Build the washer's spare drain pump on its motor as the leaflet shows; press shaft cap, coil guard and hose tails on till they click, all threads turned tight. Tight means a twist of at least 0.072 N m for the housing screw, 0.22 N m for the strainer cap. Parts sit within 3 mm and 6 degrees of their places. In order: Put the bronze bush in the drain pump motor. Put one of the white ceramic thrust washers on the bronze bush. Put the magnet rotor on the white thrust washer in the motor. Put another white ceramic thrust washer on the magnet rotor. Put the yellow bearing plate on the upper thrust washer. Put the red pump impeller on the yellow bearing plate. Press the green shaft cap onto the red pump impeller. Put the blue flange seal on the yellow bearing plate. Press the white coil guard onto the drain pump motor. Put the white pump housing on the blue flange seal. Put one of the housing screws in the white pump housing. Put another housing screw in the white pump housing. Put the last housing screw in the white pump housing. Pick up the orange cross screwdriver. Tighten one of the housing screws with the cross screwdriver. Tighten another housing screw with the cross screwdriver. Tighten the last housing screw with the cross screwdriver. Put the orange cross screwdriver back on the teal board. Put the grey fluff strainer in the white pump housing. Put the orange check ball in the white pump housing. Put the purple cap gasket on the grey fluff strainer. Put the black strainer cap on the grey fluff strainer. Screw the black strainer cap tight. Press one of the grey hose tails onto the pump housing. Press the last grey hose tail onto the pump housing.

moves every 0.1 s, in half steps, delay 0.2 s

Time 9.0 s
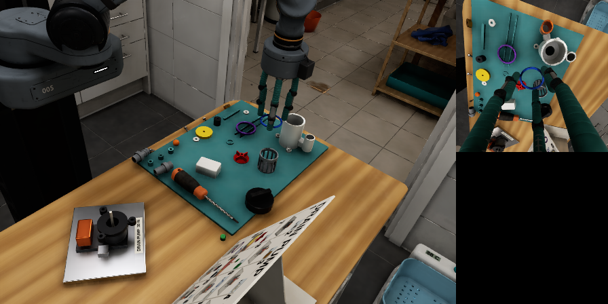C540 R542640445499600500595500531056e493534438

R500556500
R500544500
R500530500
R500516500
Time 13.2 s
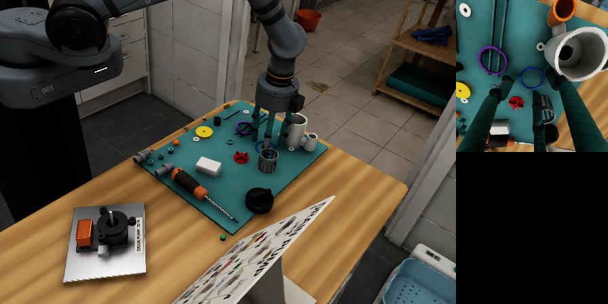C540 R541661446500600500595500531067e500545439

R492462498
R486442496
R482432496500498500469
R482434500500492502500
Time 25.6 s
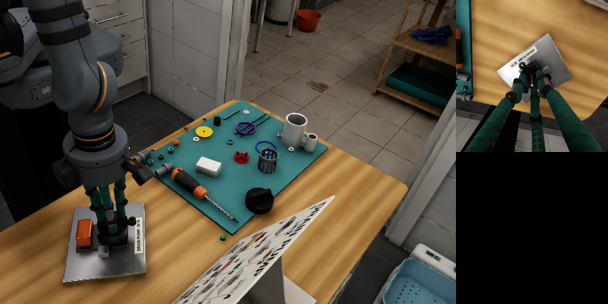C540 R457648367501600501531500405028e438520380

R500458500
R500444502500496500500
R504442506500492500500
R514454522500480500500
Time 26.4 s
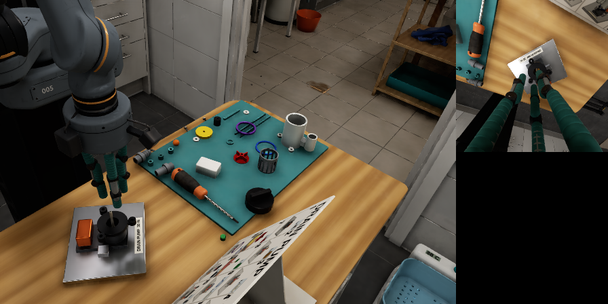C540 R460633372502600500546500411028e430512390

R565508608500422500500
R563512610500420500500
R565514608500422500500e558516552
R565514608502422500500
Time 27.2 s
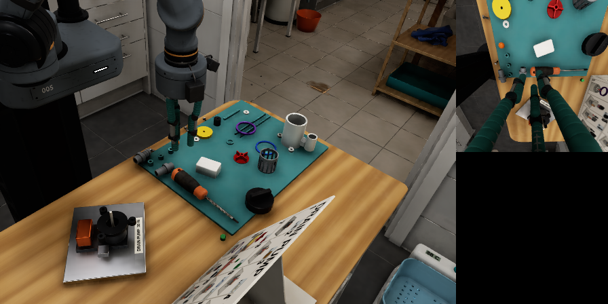C540 R488637418500600499600500508028e454515414

R565518608502420498500
R565520606502422498500
R565522606502422498500
R565522606502422498500
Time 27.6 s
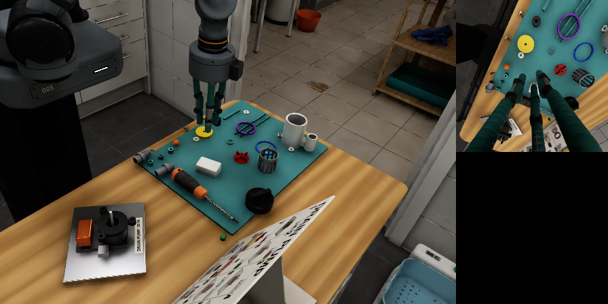C540 R503641442499600499577501564028e468522430

R563522606502422498500
R563526604502422498500
R561530600502424498500
R552534584500434498500
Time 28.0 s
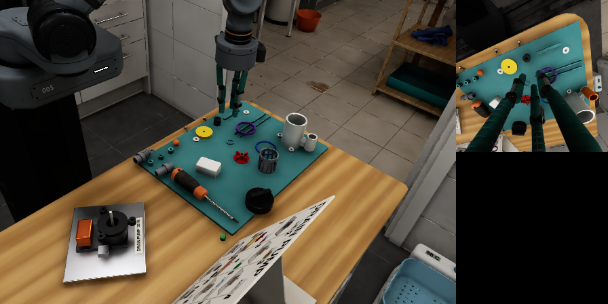C540 R517646465499600500527500596028e480531446

R540538564500448498500
R524534536502466498500
R510526512502482496500
R504516500502492496500
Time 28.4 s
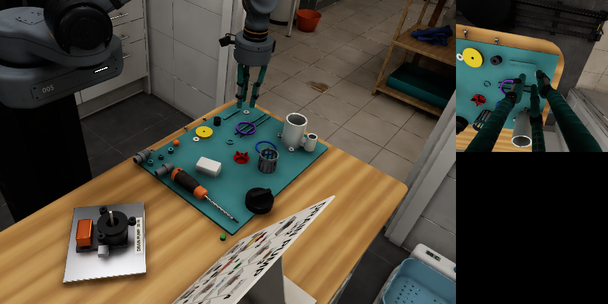C540 R528653484499600499477501597028e490542461

hold
R500502500
hold
hold
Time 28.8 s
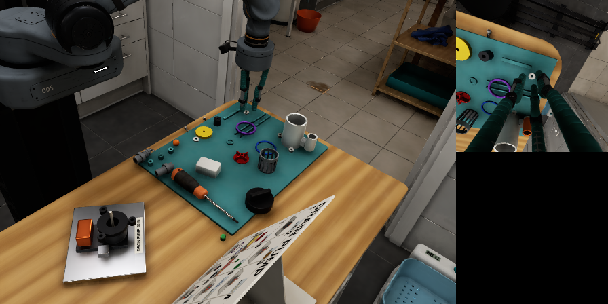C540 R530657486500600500468500595028e491545463

hold
hold
R502512498
R502522498
R500518498
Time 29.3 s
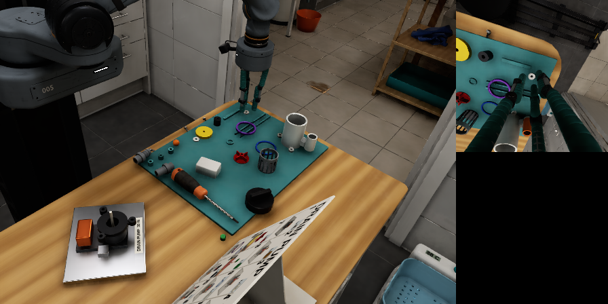C540 R530657486500600500469500595028e491545463

R500510500
hold
R500502500
R500500500500500500484
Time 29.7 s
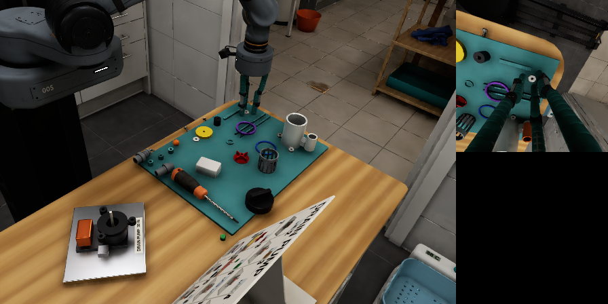C540 R530661486500600500469500595028e492548463

hold
hold
hold
hold
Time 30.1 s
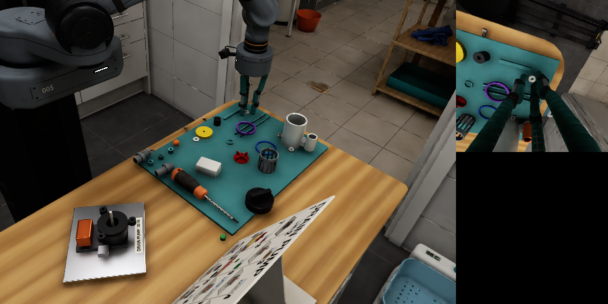C540 R530661486500600500469500595020e492548463

hold
R500500500500500500495
hold
hold
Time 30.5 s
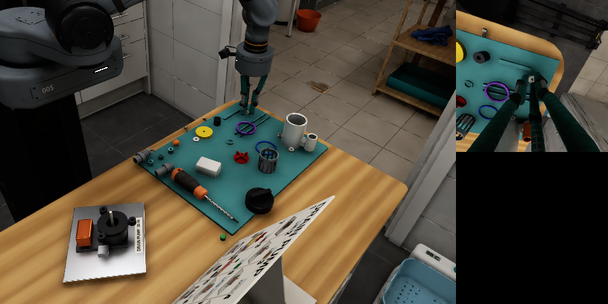C540 R530661486500600500469500595016e492548463

hold
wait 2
R500482500
R500464498500498500500
R492456486500494500500
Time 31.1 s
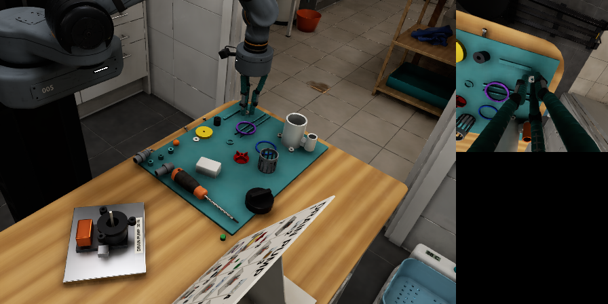C540 R530661486500600500469500595016e492548463

R482458472500490502500
R468460446500484502500
R454464422500480502500
R445468408500478502500
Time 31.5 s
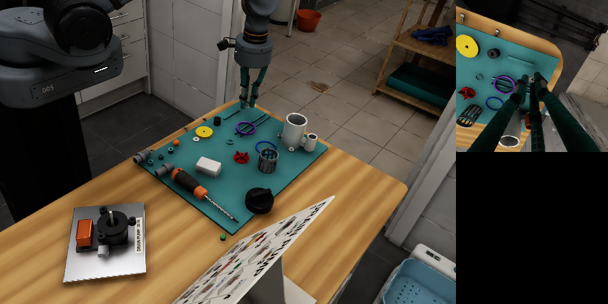C540 R528652483501600500465500594016e489541460

R439472400498476502500
R439476400498476502500
R439478400500476502500
R439478398500476502500
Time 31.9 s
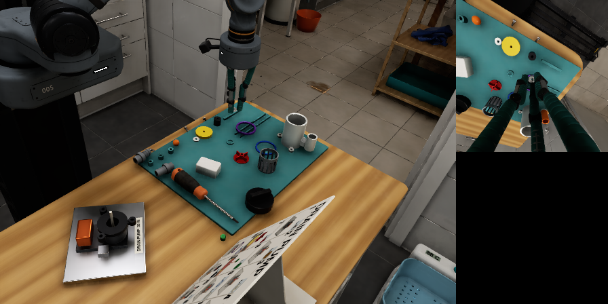C540 R516645464501600500449500586016e479529445

R439480396498474502500
R439480398498474502500
R441482398498476502500
R439482398498476502500
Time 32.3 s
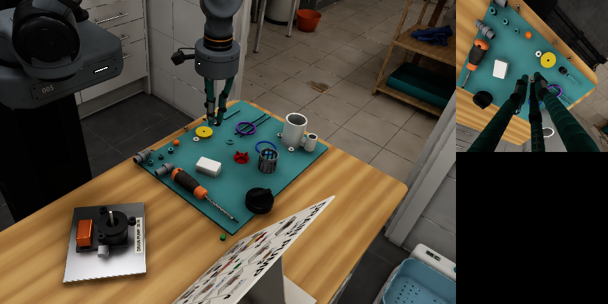C540 R503640441501600501434500575016e467521429

R439484398498476502500
R439484398498476502500
R441484398498476502500
R441486396500476502500
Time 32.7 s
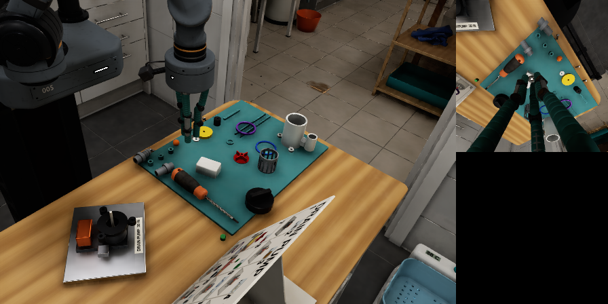C540 R489636419501600500421500561016e454515414

R441486396500476502500
R439488396498476502500
R439490398496474500500
R441494402498476500500
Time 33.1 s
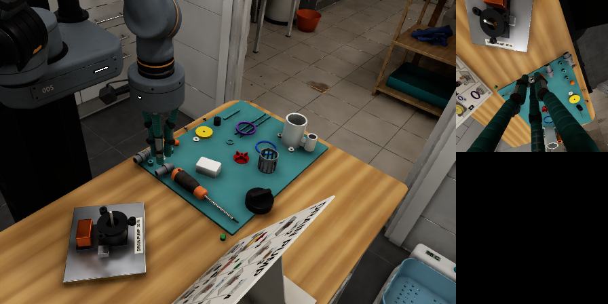C540 R475633396500600501411500545016e441512401

R445500408498478502500
R456510424498482502500
R470516444498486500500
R484520468498490500500
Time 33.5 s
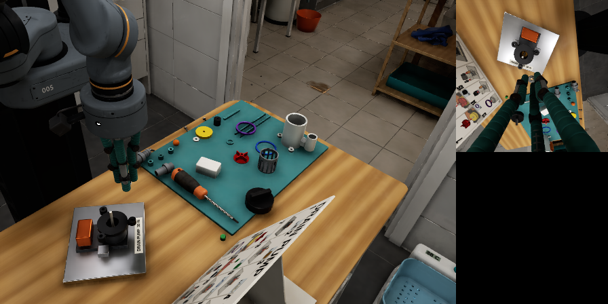C540 R462631375500600501404500528016e430512391

R494522486e502514486
R500516496498498500500
R500506500
hold
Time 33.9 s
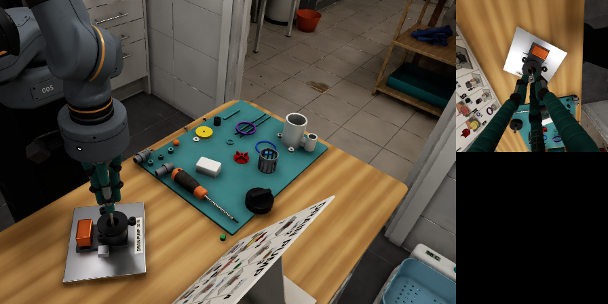C540 R457636367500600501402500521016e429514386

hold
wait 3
R500502500
R498506500
R498510500
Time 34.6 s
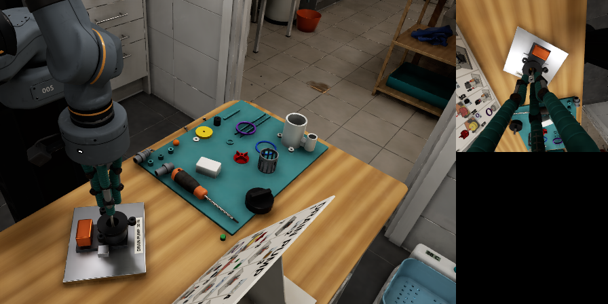C540 R457636367500600500402500520016e429515386

R500512502
R500512502
R500510500
R498510500
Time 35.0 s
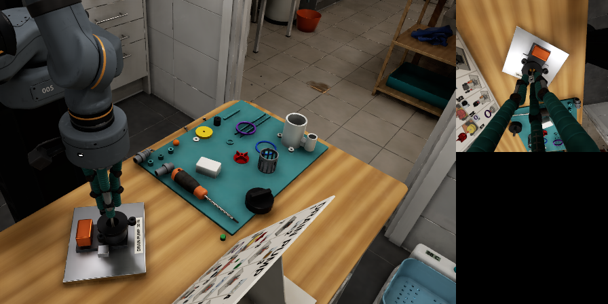C540 R457639367500600500402500520016e430516385

R498510500
R500510500
R500512500
R500512500
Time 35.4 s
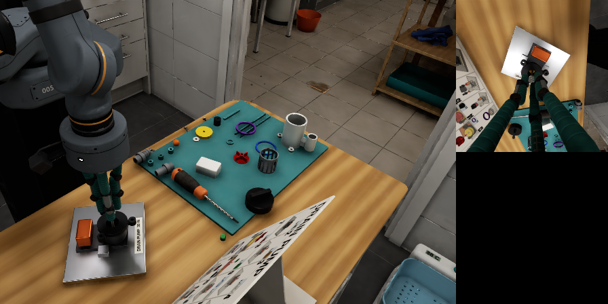C540 R457641367500600500402500520016e431517384

R502510500
R500510500
R500512500
R500512500
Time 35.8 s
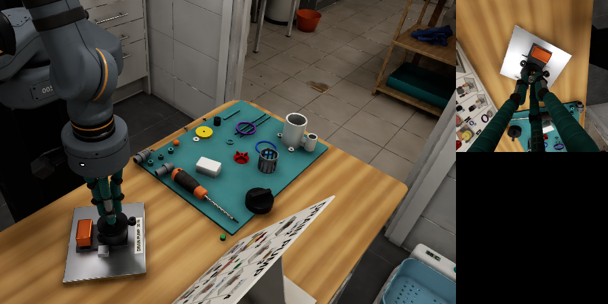C540 R457644367500600500402500520016e433518383

R500510500
R500510500
R500510500
R500508500
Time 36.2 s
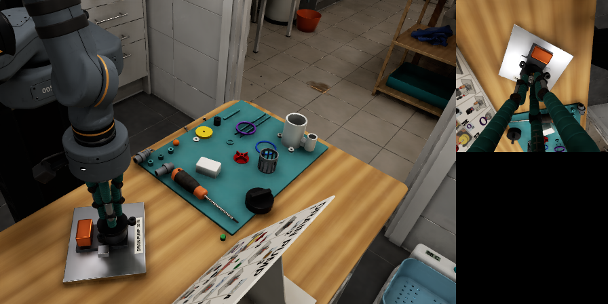C540 R457646367500600500402500520016e435520382

R500508500
R500506500
hold
hold
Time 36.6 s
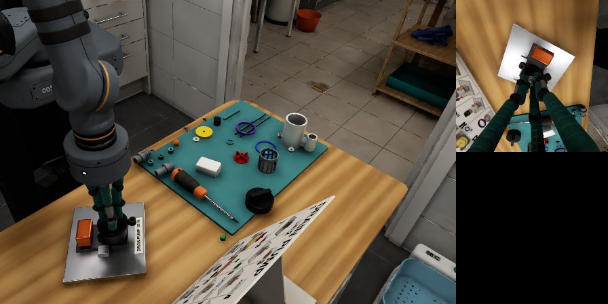C540 R457648367500600500402500520016e436521381

R500500500500500500510
R500500500500500500508
hold
hold
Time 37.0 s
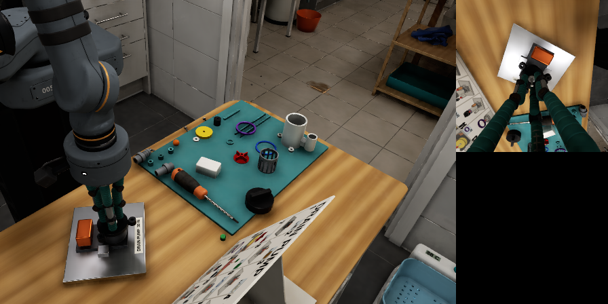C540 R457648367500600500402500520021e436521381

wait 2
R500482500
R500460500500500500507
R500446500
R502440504
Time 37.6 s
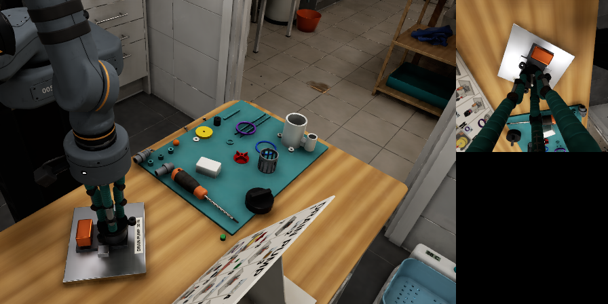C540 R457647367500600500402500520024e435520381

R508450514
R516466532
R530480560
R542490584
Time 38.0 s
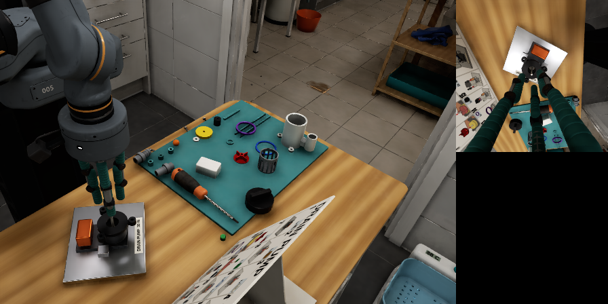C540 R458635368501600500402501520031e428514387

R547500598
R551506606
R553510608
R551512608
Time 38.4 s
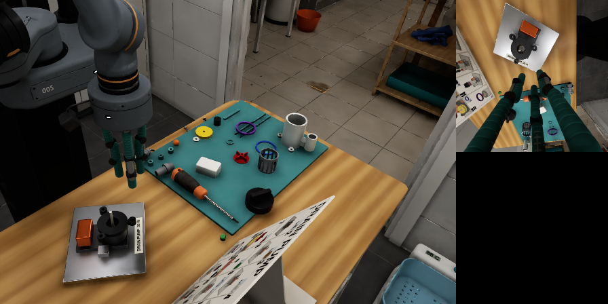C540 R466632385500600499402500520031e432511396

R551514608
R553514608
R551516608
R551518608
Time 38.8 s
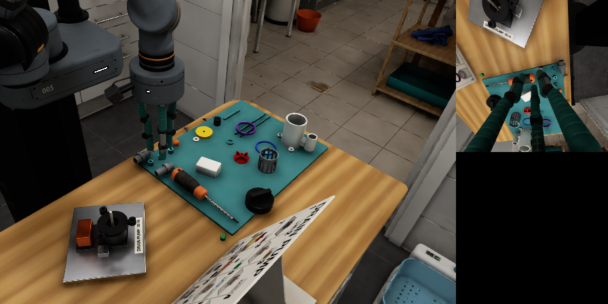C540 R478634408500600499402500520031e444512408

R551518606502500500500
R551518606
R553520606
R551522604e544534564
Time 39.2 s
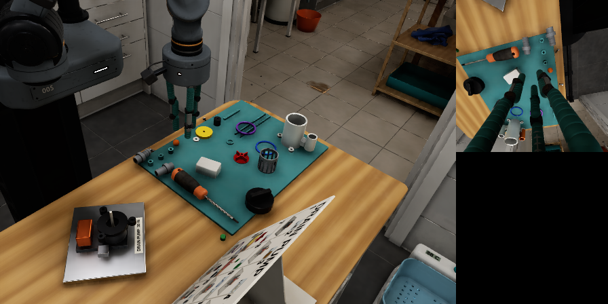C540 R489638432499600499402500520031e458516423

R549526602
R545530596
R540534578
R532536560
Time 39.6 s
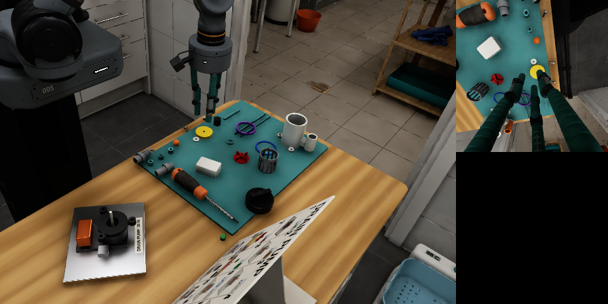C540 R501643455499600499402499520031e469524438

R518532532
R508526510
R502516500
R500506498
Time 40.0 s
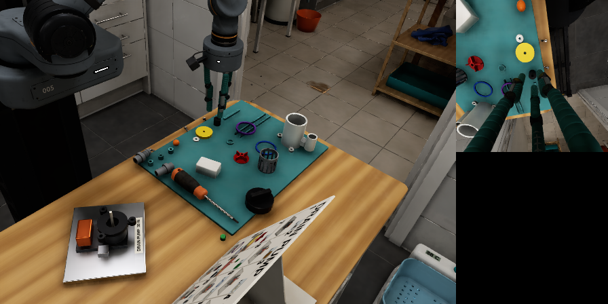C540 R507651469499600499402499520031e477531449

hold
R500500500
hold
hold
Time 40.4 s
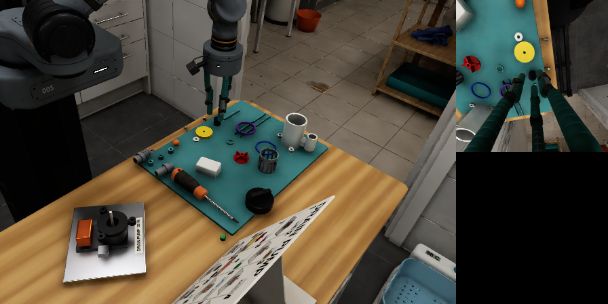C540 R508653469500600500402500520031e477533450

hold
R502510502
R502518504
R500522502
R500520500
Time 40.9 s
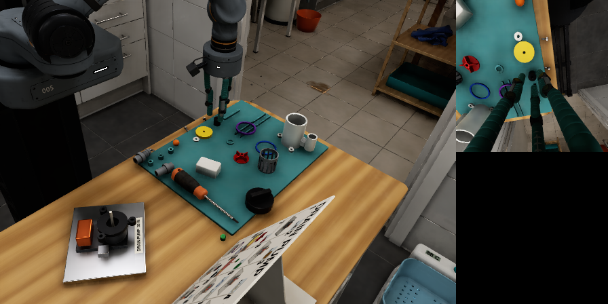C540 R508654469500600500402500520031e478533450

R500514500
R500510500
hold
hold
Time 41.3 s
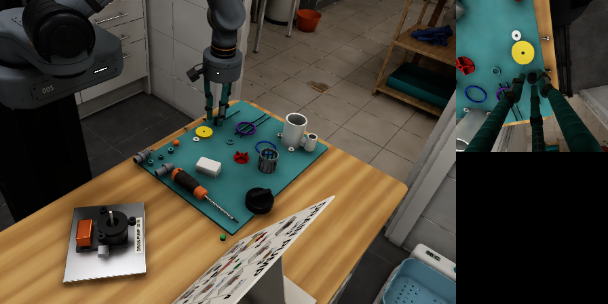C540 R508658469500600500402500520031e479536451

hold
R500500500500500500484
hold
hold
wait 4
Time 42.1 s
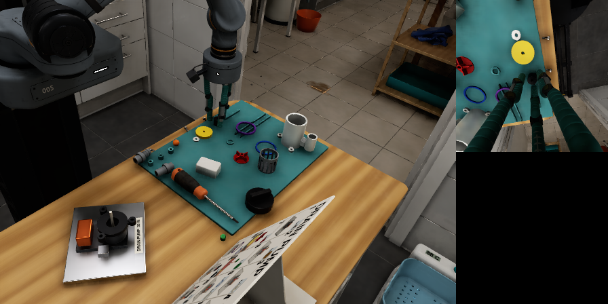C540 R508659469500600500402500520031e480537451

hold
hold
hold
R500500500500500500495
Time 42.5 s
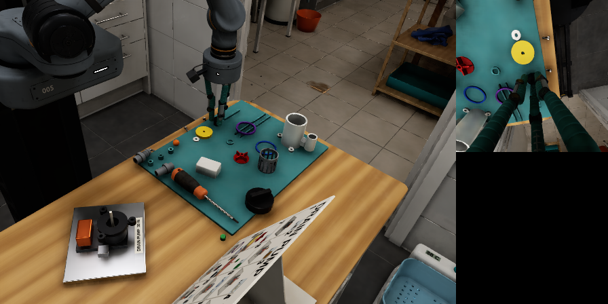C540 R508659469500600500402500520019e480537451

hold
hold
hold
hold
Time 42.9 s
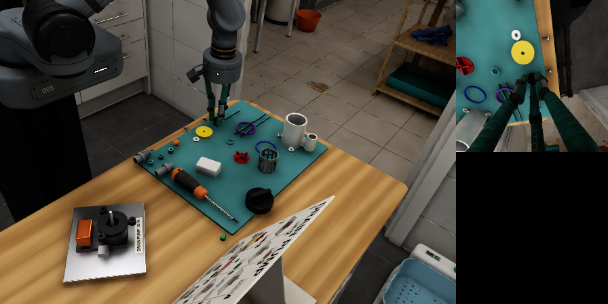C540 R508659469500600500402500520019e480537451

hold
hold
hold
R500482500
R498462498
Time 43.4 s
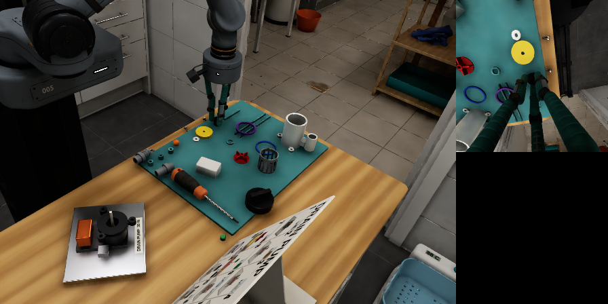C540 R508659469500600500402500520019e480537451

R492454484
R484454464
R470458436
R457460414
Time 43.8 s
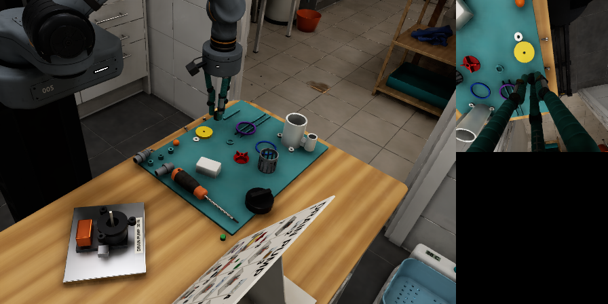C540 R507652468500600500402500520019e477532449

R451464400
R449468396
R449472394
R449474394
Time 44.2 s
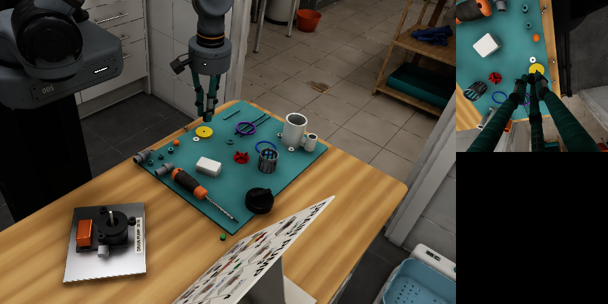C540 R499643451501600500402501520019e466522435

R449476392
R449478392
R449478392
R449478392
